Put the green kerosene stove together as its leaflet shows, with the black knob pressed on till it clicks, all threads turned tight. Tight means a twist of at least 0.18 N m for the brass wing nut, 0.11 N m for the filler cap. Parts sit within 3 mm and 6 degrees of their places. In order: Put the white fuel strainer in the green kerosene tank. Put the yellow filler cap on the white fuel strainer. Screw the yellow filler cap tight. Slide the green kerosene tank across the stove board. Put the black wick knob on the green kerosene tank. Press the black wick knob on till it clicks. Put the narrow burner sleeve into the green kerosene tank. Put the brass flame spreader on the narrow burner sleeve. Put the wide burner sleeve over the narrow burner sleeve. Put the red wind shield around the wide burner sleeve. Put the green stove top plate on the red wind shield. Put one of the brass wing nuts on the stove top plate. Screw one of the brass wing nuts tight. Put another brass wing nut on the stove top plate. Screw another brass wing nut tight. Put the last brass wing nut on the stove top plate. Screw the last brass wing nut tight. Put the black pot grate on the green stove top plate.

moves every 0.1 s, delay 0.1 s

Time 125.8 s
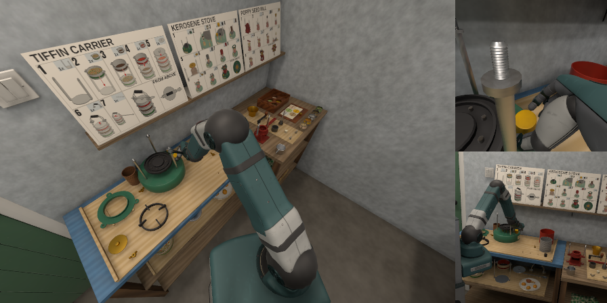C549 R429670392446584500495497600030t515516624i515578625m506543574e497561318

R495498501504476474500
R495498500506474476500
R496498499508473478500
R496499499510472480500
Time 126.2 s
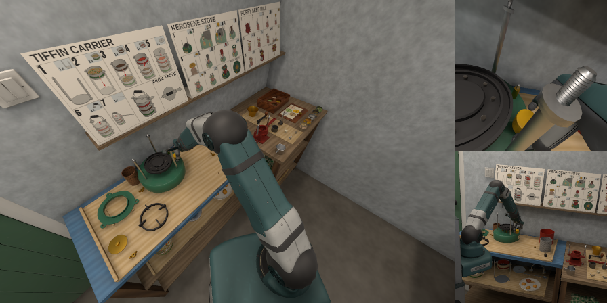C549 R428669392481598494459498591030t515516624i515578625m506543574e496563318

R497499499509475484500
R497500499507481488500
R498500499504489493500
hold
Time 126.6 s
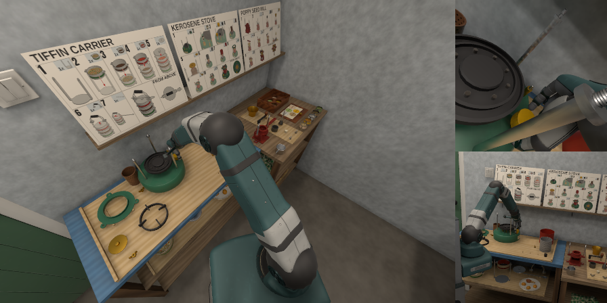C549 R428669392503600503432500573030t515516624i515578625m506543574e494564318

hold
Rt500505500i500495500
hold
Ri500495500
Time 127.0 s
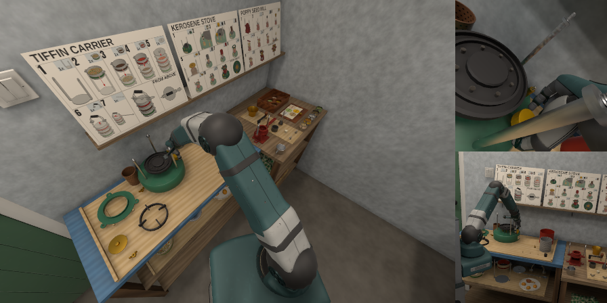C549 R428669392504600503431500572026t515518624i515575625m506543574e494564318

Rt500504500i500495500
Ri500495500
Rt500499500i500495500
Rt500498500i500495500
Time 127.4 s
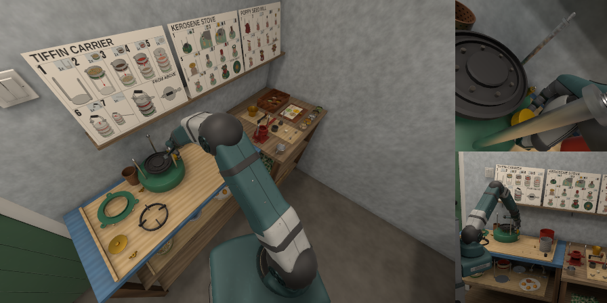C549 R428669392504600503431500572021t515521624i515570625m507543574e494564318

Ri500495500
Ri500497500
Rt501507499i501494498m500500499
Rt501514498i502488496m500500497
Rt502518496i503483494
Rm500500497
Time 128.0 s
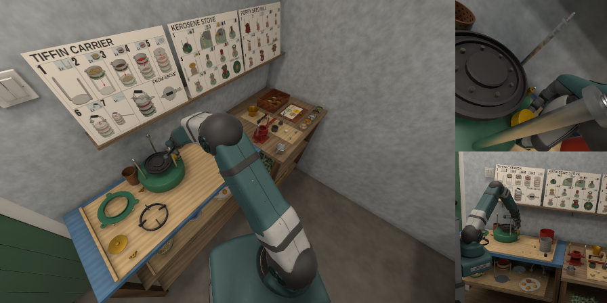C549 R428669392504600503431500572018t515522624i516565625m507543572e494564318

Rt501517496m500500497
Ri502483495m500500497
Rm500500497
hold
R501499500500502501500m500500497
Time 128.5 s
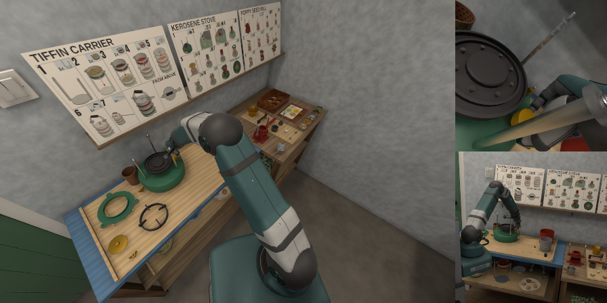C549 R428669392504600503431500572017t515522624i515565625m507543568e494564318

R502499500496510506500
R503499500492520512500m500500497
R504499500490525516500
R505499500491527518500t505516497i503483495m500501498
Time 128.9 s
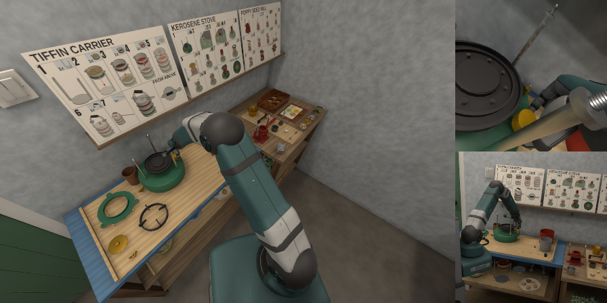C549 R428669392489599495450499587017t511523624i515566625m507543565e495563318

R505499501492526520500
R505500500493526522500
R505501500495524524500t510516497m500501499
R506501500497522525500
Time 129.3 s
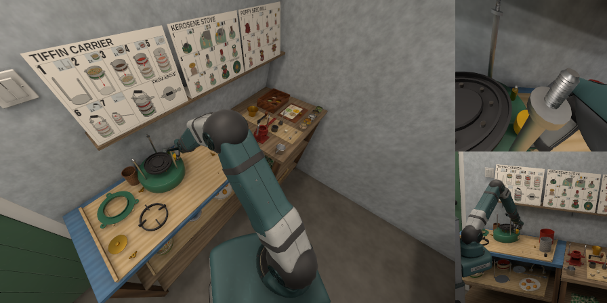C549 R428669391457590495485499599017t509523623i517566625m507545564e497561317

R505501500499519524500
R505502500499515521500t512516497i501483495
R504501500499509513500
hold
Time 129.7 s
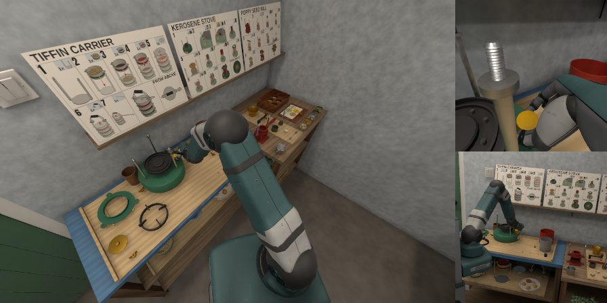C549 R429669391433574505507500600018t513522624i516566626m507545563e497562318

R502500501500501501500
hold
R502499501t505512498i501487496
Rt502504499i500496499
Rt500499500i500501500
Rt500497500i500503500
Rt500496500i500505500
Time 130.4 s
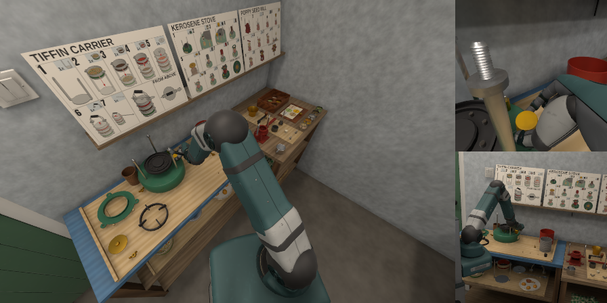C549 R429669391432574505507500600021t513520624i515567626m507545563e497562318

Rt501492500i500512500m500499505
Rt502493500i500509500m500499506
Rt502499500m500500506
Rt501502500m499500506
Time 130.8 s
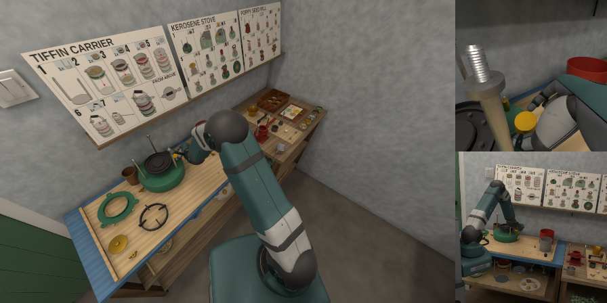C549 R429669392432574505507500600033t515513624i515577626m507544568e497562318

Rt500503500m499499505
hold
Rm500500502
hold
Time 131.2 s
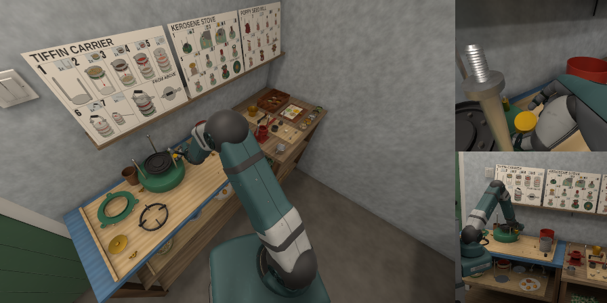C549 R429669392432574505507500600030t515516624i515578626m506544574e497562318

hold
R500499501502494491500
R500498502503487482500
R498497502503482476500
R496497501503479474500
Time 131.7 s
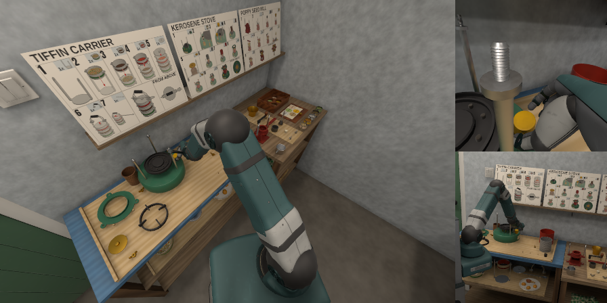C549 R429669392450586499491496600030t515516624i515578626m506544574e497561318

R496498500504476474500
R496499499506474476500
R496499499508473478500
R496499499509472480500
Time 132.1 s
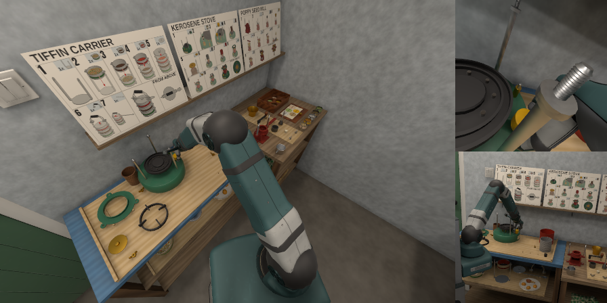C549 R429669392484599495455498589030t515516624i515578626m506544574e496562318

R497499499509475483500
R497500499507480488500
R498500499504489494500
R499500499502496498500
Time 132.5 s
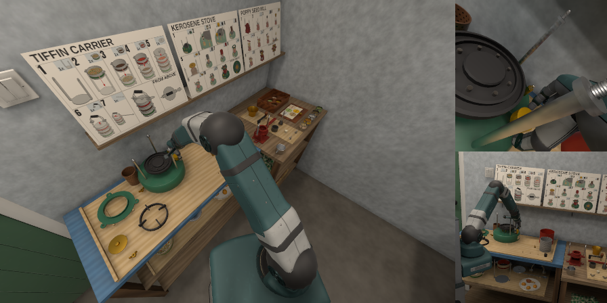C549 R429669392504600503431500572030t515516624i515578626m506544574e495563318

hold
hold
Rt500505500i500494499
hold
Ri500495500
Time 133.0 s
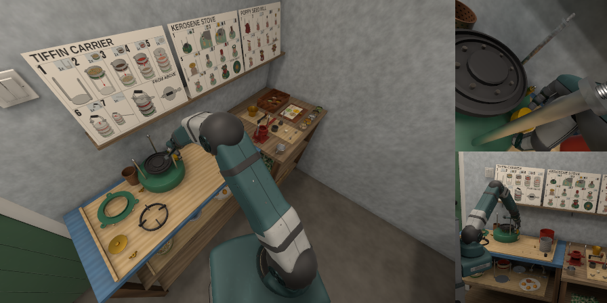C549 R429669391504600504431499572026t515518624i515575625m506544574e495563317

Rt500504500i500496500
hold
Rt500503500i500496500
Rt500499500i499496500
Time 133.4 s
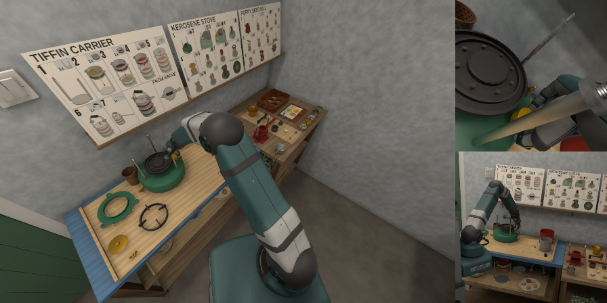C549 R429669391504600504431499572020t515522624i516570625m506544574e495563317

hold
Rt500503500i500498500
Rt501509499i501493499m500500498
Rm500500497
Rt501509498i501492498m500500497
Rt500509498i501491498m500500497
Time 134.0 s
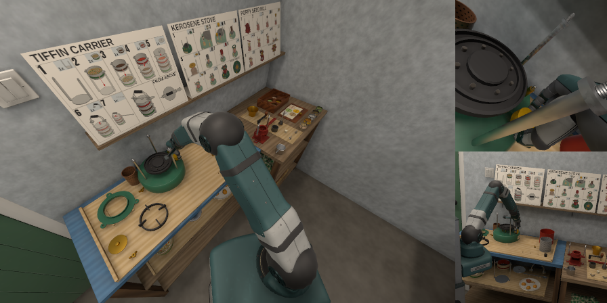C549 R429669391503600504431499572018t515523624i515568626m506544571e495563317

Rm500500497
Rt500510498m500500497
R500499500499501501500i501491498m500500497
R500499500496508505500m500500497
R501499501493516509500m500500497
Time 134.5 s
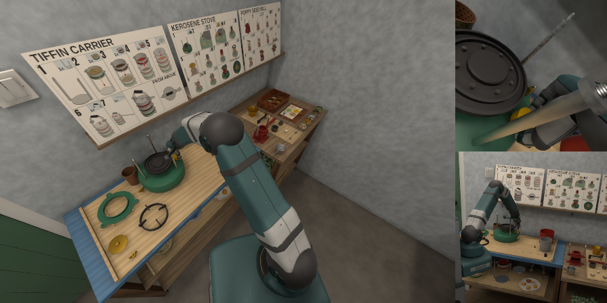C549 R429669391502600503432500573017t515523624i515567625m506544567e495563317

R501500501492520512500
R502500501492522514500t504510499m500500497
R502500500492522515500t506511498i501491497m500501498
R503500500493522516500t508513498i501489497m500501498
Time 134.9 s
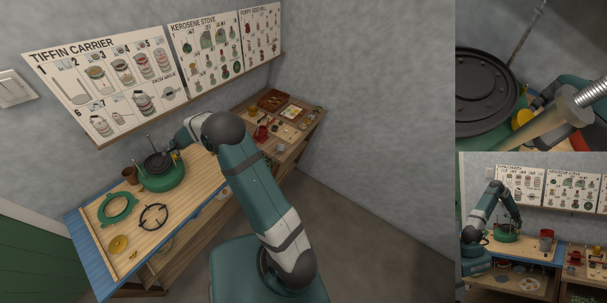C549 R428669391481598492460499592017t510524624i515567625m506544563e496562317

R504501500495521518500t509514497i501488497
R504501500496520519500t509516497i502487497
R504501500497517517500t506516496i502486496
R503501500497514515500t506515496
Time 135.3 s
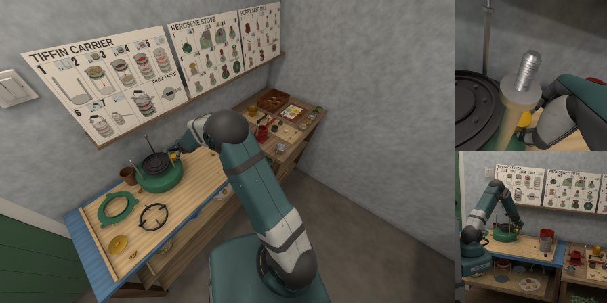C549 R429669391457590494485499599010t514529624i515563625m506545562e497561317

R502500500498508509500t503513497i502487496
R501500500t500508498
Rt499502500i501497500
R500500500500500500500t499497501i500503501m500500502
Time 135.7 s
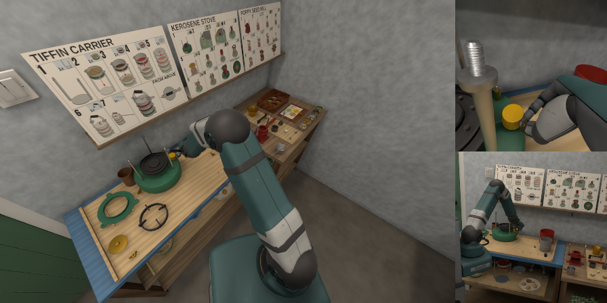C549 R429669391448585497495500600000t517540621i517553622m506545562e497561317

Rt499499501i500501501
R499501500t499494502i499506502m500499503
Rt499485502i498515503m500498504
Rt499479502i498522502m500499508
Ri499518501m500500505
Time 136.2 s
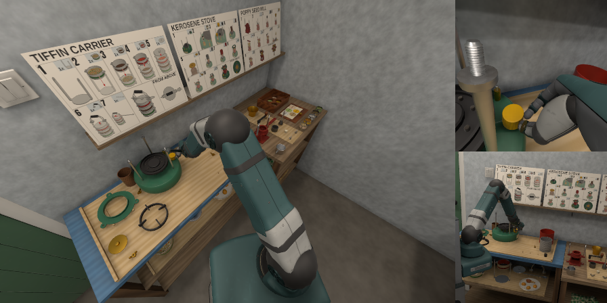C549 R429669391448585497495500600008t516530624i516563625m506543567e497561317

Rm500500503
Rt500496500m500500504
hold
hold
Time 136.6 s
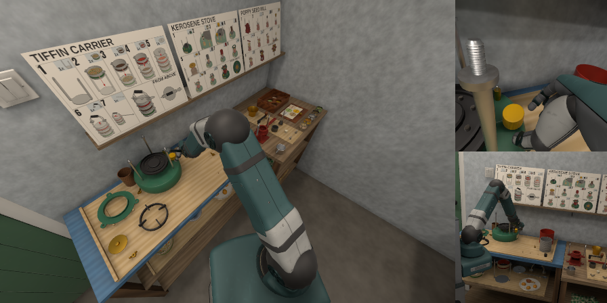C549 R429669391448585497495500600028t515517624i515577625m506543573e497561317

hold
hold
hold
R494499500502492492500
R487499501504483484500
